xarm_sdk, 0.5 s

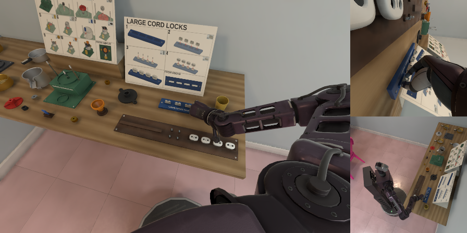R 459 -279 30, 63 -47 -62, 62 78 5, 5, tips 12 27 105, 13 52 106, 6 37 56, -8 35 50, -18 34 45. Base. Head -22 54. Camera 117 -30 552, 54 -22 -81, -38 -93 0
arm.set_servo_cartesian([459.3, -279.4, 29.7, 175.7, 51.3, 138.0])
arm.set_gripper_position(49)
arm.move_thumb(12.1, 27.1, 104.5)
arm.move_index(13.2, 51.9, 105.7)
arm.move_middle(5.5, 36.9, 56.1)
arm.move_ring(-8.5, 35.3, 50.4)
arm.move_little(-17.8, 34.1, 45.2)
base.move(0.0, 0.0, 0.0)
head.move(-22.3, 54.5)

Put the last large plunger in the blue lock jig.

arm.set_servo_cartesian([459.7, -279.2, 28.4, 175.8, 51.3, 138.1])
arm.set_gripper_position(0)
arm.move_thumb(12.7, 31.6, 103.5)
arm.move_index(13.7, 47.3, 104.5)
arm.move_middle(5.5, 36.9, 57.1)
arm.move_ring(-8.6, 35.2, 50.0)
arm.move_little(-17.8, 34.1, 46.2)
